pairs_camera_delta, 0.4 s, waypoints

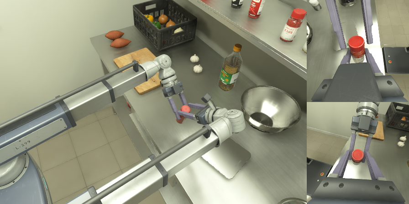R 136 29 921, -54 -14 83, 76 -51 41, 50. L 128 53 965, 38 91 15, -84 41 -36, 41. Camera 907, -2 -66 -75

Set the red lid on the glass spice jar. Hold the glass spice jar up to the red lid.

R: position x=+1 y=+0 z=+0 rotation rx=+2.8 ry=-9.1 rz=-14.6 | L: position x=+1 y=+0 z=+1 rotation rx=-1.2 ry=+6.7 rz=+12.8 grip=-5
